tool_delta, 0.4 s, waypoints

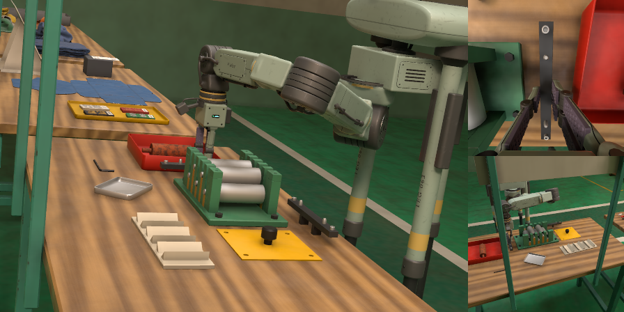R -16 429 1826, 0 100 0, -31 0 95, 20. Base. Camera 474, 3 22 98, 99 -13 0

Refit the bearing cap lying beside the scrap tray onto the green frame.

R502493398500500494481 B500500500
